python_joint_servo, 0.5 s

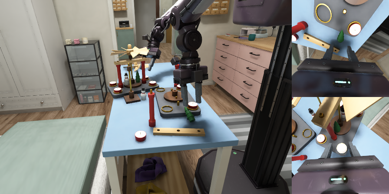R joints 89 72 -123 102 -20 6 69, 541 -274 913, 41 46 -79, 74 -67 0, 52. L joints 93 28 -119 109 -74 -6 98, 403 157 905, -7 20 -98, -95 -30 0, 44. Torso joints 818. Base. Camera 595 684 1193, -5 -90 -44, -100 7 -4
right.servo_j([1.550, 1.254, -2.140, 1.773, -0.355, 0.109, 1.209])
right.gripper.move(0.052)
left.servo_j([1.621, 0.490, -2.081, 1.903, -1.300, -0.109, 1.710])
left.gripper.move(0.044)
torso.move(0.818)
base.move(0.000, 0.000, 0.000)

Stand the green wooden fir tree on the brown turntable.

right.servo_j([1.550, 1.227, -2.173, 1.745, -0.314, 0.119, 1.208])
left.servo_j([1.638, 0.339, -2.175, 1.812, -1.289, -0.048, 1.729])
